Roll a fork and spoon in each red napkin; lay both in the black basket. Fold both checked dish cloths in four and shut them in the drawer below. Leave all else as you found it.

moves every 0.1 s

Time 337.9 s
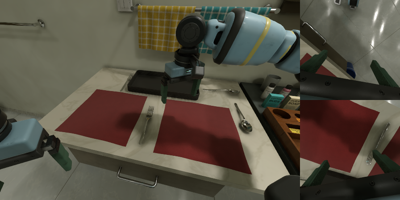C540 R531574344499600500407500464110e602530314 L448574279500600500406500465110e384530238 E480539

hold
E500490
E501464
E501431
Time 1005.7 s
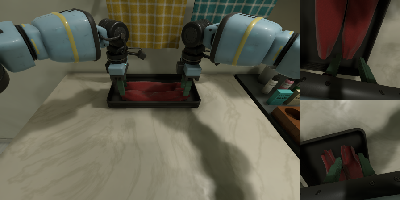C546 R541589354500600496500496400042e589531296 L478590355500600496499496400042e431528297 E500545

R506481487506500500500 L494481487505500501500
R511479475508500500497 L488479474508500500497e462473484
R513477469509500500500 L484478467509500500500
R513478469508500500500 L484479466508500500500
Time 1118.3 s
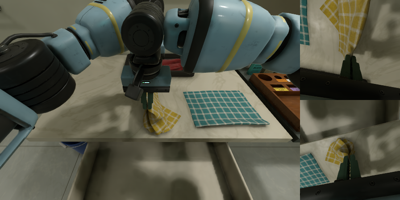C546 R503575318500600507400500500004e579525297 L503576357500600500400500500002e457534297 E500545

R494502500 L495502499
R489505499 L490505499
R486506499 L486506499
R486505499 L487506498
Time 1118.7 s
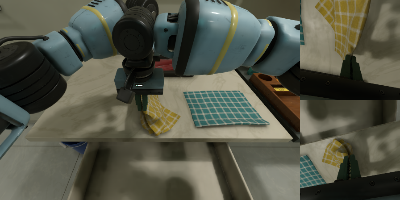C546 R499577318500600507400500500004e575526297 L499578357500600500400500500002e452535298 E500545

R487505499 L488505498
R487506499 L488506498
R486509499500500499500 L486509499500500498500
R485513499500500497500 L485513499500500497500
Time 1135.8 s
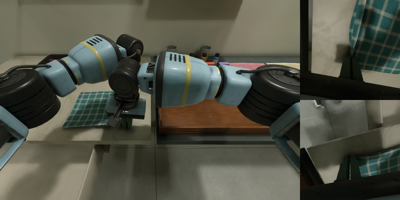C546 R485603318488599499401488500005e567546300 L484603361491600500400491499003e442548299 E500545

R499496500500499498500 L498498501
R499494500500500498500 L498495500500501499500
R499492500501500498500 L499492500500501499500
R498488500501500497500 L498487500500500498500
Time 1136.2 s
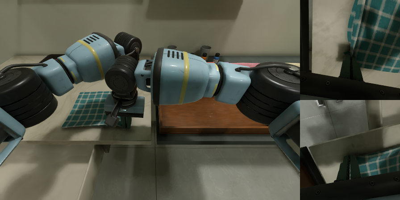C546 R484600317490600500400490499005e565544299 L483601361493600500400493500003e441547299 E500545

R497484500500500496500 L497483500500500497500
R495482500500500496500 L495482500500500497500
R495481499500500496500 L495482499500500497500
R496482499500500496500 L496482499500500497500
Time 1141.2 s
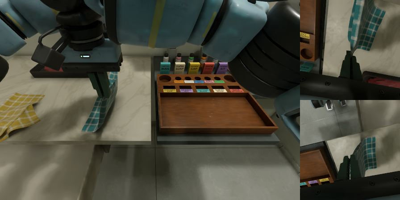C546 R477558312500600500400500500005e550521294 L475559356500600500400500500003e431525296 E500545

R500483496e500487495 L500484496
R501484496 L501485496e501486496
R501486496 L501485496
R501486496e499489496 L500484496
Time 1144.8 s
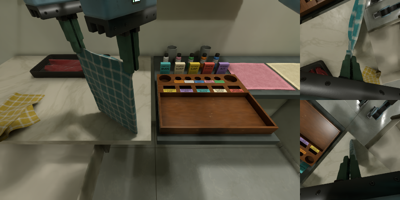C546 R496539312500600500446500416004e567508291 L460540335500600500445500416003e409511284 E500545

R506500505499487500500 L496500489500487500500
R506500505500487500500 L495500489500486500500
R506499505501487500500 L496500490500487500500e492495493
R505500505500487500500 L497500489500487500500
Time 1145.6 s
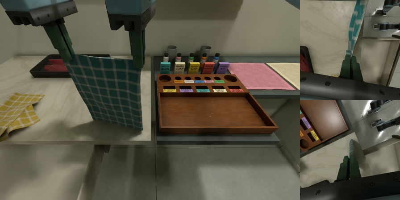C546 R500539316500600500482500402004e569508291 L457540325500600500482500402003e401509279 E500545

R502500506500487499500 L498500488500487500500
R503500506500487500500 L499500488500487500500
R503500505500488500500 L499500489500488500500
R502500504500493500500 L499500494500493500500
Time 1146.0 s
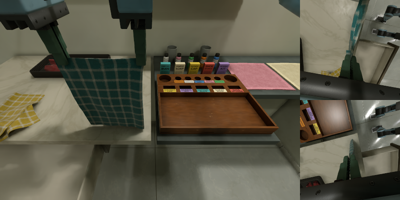C546 R500539319499600500500500400004e569509292 L457540320500600500500500400003e398508276 E500545

L499500498
hold
hold
hold
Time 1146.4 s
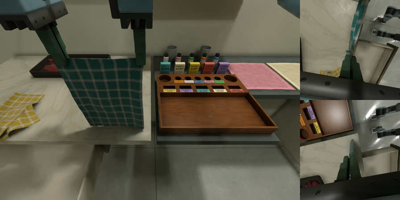C546 R500539319499600500501500400004e569509292 L457540320501600500500500400003e398508276 E500545

hold
hold
hold
hold
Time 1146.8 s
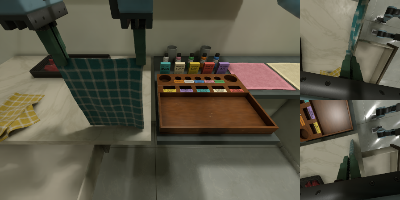C546 R500539319499600500501500400004e569509292 L457540320501600500500500400003e398508276 E500545

hold
hold
hold
hold
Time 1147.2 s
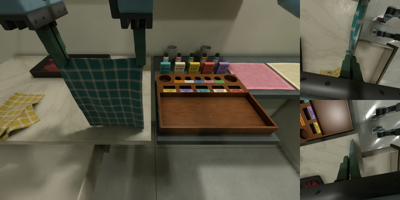C546 R500539319499600500501500400004e569509292 L457540320501600500500500400003e398508276 E500545

R500500500 L500500501
hold
L500500500
hold
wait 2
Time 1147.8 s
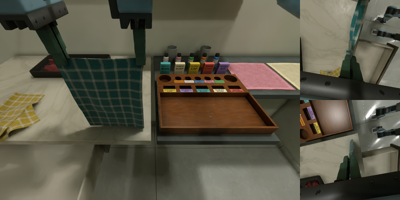C546 R500539319500600500500500400004e568509292 L457540320500600500500500400003e398508276 E500545

hold
B499501500
B498504500
B495508500
B493512500
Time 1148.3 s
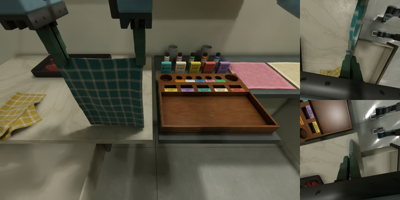C546 R500539319499600500500500400004e569509292 L457540320500600500500500400003e398508276 E500545

B491516500
B489520500
B486523500
B485526501
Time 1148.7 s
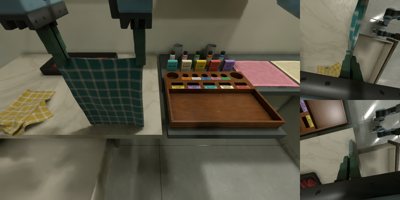C546 R500539319500600500500500400004e570509293 L457540320500600500500500400003e399508277 E500545

B483529501
B482531500
B481533500
L500500500 B480535500
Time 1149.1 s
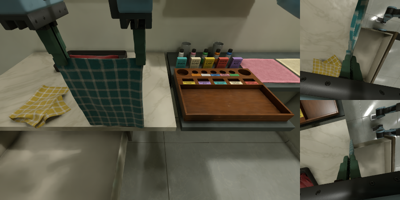C546 R500539319500600500500500400004e570509293 L457540320500600500500500400003e400508277 E500545

B479536500
B478537500
B477538501
B478538501
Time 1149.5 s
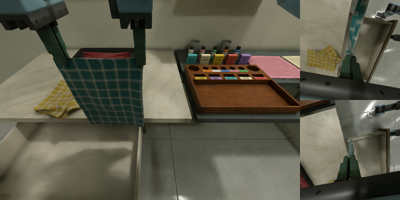C546 R500539319500600500500500400004e571509293 L457540320500600500500500400003e400508277 E500545

B478538500
B478538500
B479537500
B480535501
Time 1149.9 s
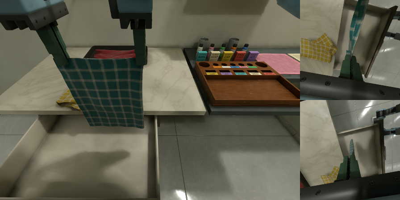C546 R500539319500600500500500400004e571509293 L457540320500600500500500400003e400508277 E500545

B480533501
B482531500
B484528500
B485526500
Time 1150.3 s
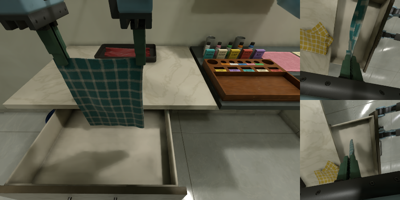C546 R500539319500600500500500400004e570509293 L457540320500600500500500400003e400508277 E500545

B486523500
B488519500
B491516501
B493513500
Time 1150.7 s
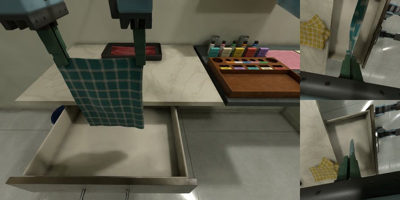C546 R500539319500600500500500400004e569509292 L457540320500600500500500400003e399508277 E500545

B495509500
B497505500
hold
hold
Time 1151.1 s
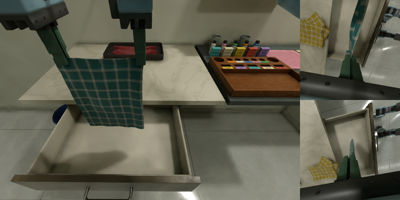C546 R500539319500600500500500400004e568509292 L457540320500600500500500400003e398508276 E500545

hold
hold
hold
hold
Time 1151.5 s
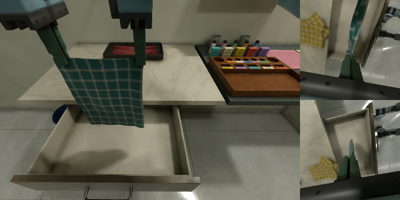C546 R500539319500600500500500400004e568509292 L457540320500600500500500400003e398508276 E500545

hold
R508503493 L508503493
R516506486 L516506486
R520507484 L520507484
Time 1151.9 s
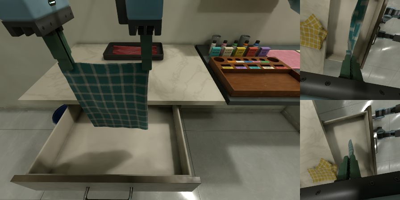C546 R505541315500600500500500400004e573510292 L462542316500600500500500400003e399508276 E500545

R520507484 L520507484
R519507484 L519507484
R519507484500500499500 L519507484
R519507484 L519507484
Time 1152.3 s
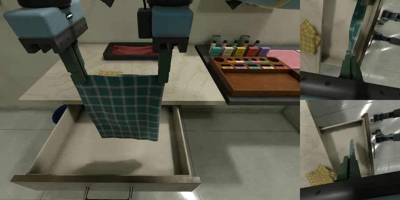C546 R513544308500600500500500400004e584512292 L471545309500600500500500400003e402507278 E500545

R519508484e523501495 L519507484
R516512485 L516511486
R513516486 L513516487e505499502
R511518488 L511519488
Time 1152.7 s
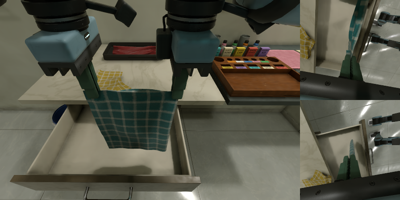C546 R520550302500600500500500400004e593514290 L477550303500600500500500400003e404506279 E500545

R512518488 L511518487
R512518487 L511518487
R512519487 L512518487
R512518488 L511519488500500501500
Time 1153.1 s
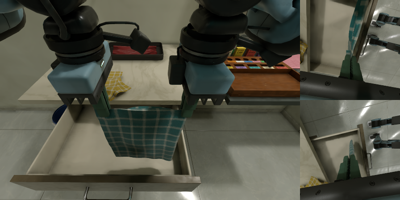C546 R525558296500600500500500400004e600519290 L483558297500600500500500400003e407508281 E500545

R511518488 L510519488
R507519491500500500500 L507519491500500500500
R503520494 L503519494
R501520495e504506500 L500520496
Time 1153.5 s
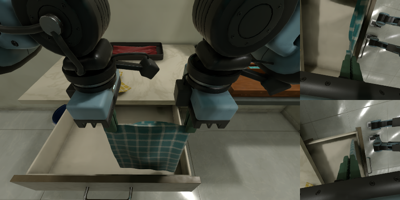C546 R528566293500600500500500400004e604523289 L485567293500600500500500400003e409510284 E500545

R501520496 L500520496
R501520496 L501520495
R501519496 L501518496e502505503
R500511497 L500511498e500502501
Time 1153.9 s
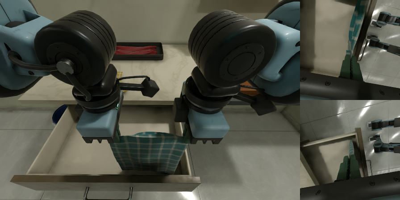C546 R528575291500600500500500400004e605527289 L486575292500600500500500400003e409514285 E500545

Le498501500
hold
hold
L500500500
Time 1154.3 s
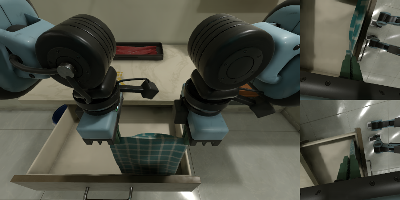C546 R528575291500600500500500400004e605527290 L485575292500600500500500400003e409514286 E500545

hold
hold
hold
hold
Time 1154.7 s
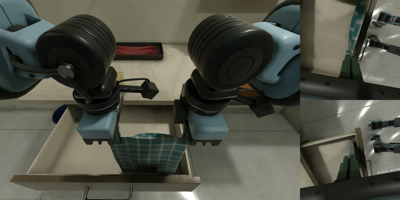C546 R528575291500600500500500400004e605527290 L485575292500600500500500400003e409514286 E500545

hold
hold
hold
hold
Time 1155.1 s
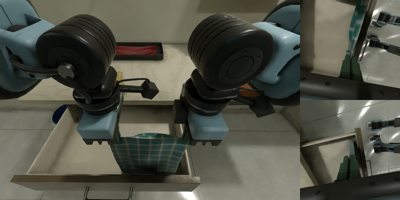C546 R528575291500600500500500400004e605527290 L485575292500600500500500400003e409514286 E500545

hold
hold
R501504502 L500503502
R501507504 L500507504
R500508505 L500509505
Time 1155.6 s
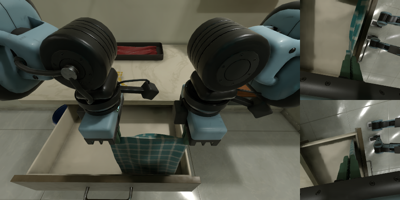C546 R528576292500600500500500400004e605528290 L485577293500600500500500400003e409515286 E500545

R500508505 L500508505
R500507508 L500506508
R500505512 L500505512
R500505514 L500505514
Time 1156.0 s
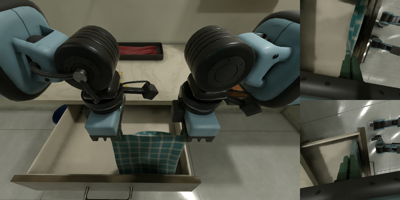C546 R528579295500600500500500400004e605531290 L485580296500600500500500400003e409517287 E500545

R500505514 L500504514
R500504513 L500504514
R500504514 L500505514
R500507515 L500507514e503502502
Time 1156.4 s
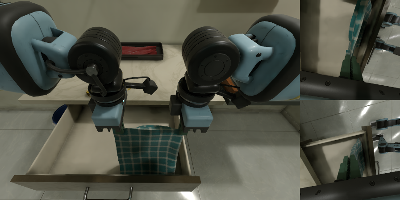C546 R528581301500600500500500400004e604532291 L485582302500600500500500400003e410520288 E500545

R501509516 L500508516
R501510517 L500509517
R500510516 L500510517
R500510516 L500510517
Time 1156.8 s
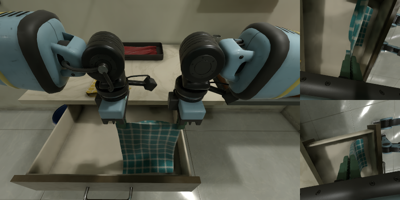C546 R528585308500600500500500400004e603535292 L485586309500600500500500400003e412522290 E500545

R500509516 L500510516
R500510515e496503502 L500510515
R500511513500500500500e498501501 L500511513
R500511512e499505501 L500511512
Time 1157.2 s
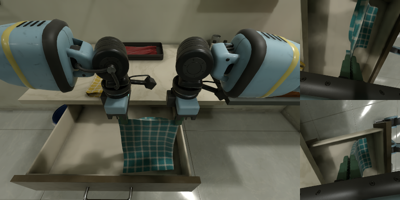C546 R528590315500600500500500400004e602537293 L485591316499600500499500400003e413525291 E500545

R500511512e497508502 L500511513
R500511513e496505502 L500511513
R500511513 L500511512
R500512512 L501511512
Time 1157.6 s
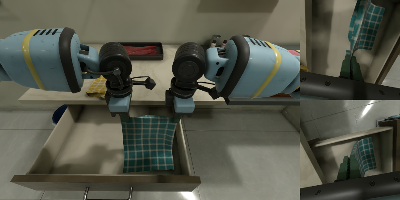C546 R528595321500600500500500400004e600540293 L485596322500600500499500400003e415528293 E500545

R500512512 L501512512
R500511513 L500511513
R500513512 L500512513500500499500
R500513511 L500513512
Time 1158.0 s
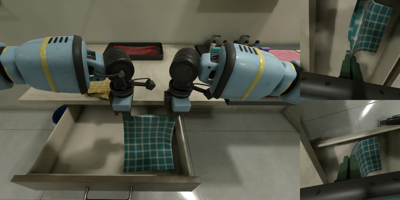C546 R528600326500600500500500400004e599543294 L485601327500600500499500400003e417532294 E500545

R500513512 L500513512
R500513512 L500513512
R500513511 L500513511
R500507507 L500508507
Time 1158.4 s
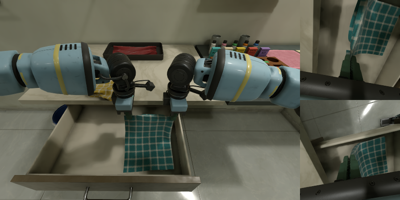C546 R528606331500600500500500400004e596546295 L485607332500600500499500400003e419536295 E500545

hold
hold
R500500500
hold
hold
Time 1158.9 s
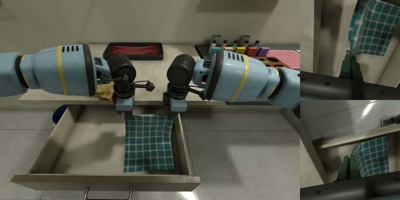C546 R528607332500600500500500400004e596547295 L485607333500600500499500400003e420536295 E500545

hold
R500498504 L500498504
R500496508 L500496508
R500495509 L501496509
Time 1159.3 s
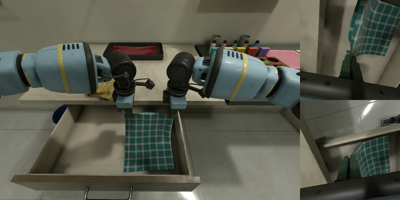C546 R528606334500600500500500400004e595546295 L485606335500600500499500400003e420536296 E500545

R500496509 L500496509
R500496509 L500496509
R500496508 L500496508
R501497505 L500497505
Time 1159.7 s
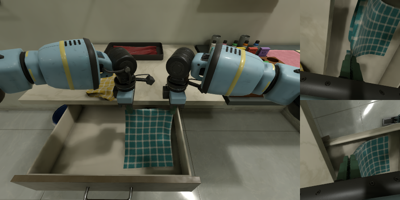C546 R528604338500600500500500400004e593546296 L485605338500600500499500400003e422536296 E500545

R501499502
hold
hold
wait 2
R500505498 L500505498
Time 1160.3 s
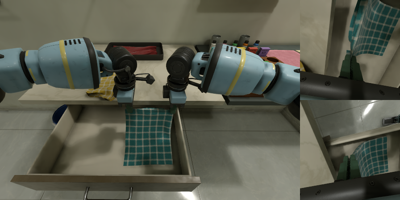C546 R528604338500600500500500400004e593546296 L485604339500600500499500400003e422536296 E500545

R500510495 L500510495e499501500
R500512494e503503499 L500512494
R500511493 L500511494
R499508490 L500509490
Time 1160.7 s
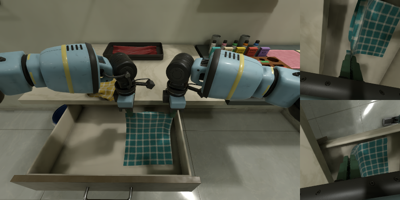C546 R528608335500600500500500400004e594547296 L486609336500600500499500400003e422537296 E500545

R500508485 L499507485
R500506483 L500505483
R500505483 L500505483
R500505484499500500500 L499506484
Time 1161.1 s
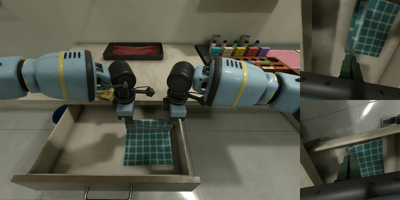C546 R528611328500600500500500400004e597549295 L485612329500600500499500400003e419537295 E500545

R499505485498500500500 L499506485498500500500
R499506485498500500500 L500505485
R500506485498500500500 L500505485498499500500
R500505485498500500500e503499499 L500506485
